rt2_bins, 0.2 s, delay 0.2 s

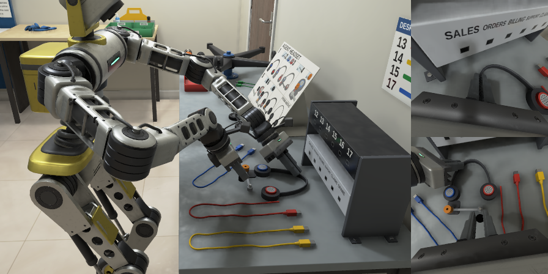R 487 -127 65, 54 18 -82, 31 -95 -1, 17. L 657 -27 19, 66 -40 -64, -54 -84 -2, 5. Base. Camera 434 -986 616, -5 89 -46, 100 7 1

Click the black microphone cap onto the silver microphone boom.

0 139 132 125 127 128 128 255 128 128 128 128 128 128 255 128 128 128
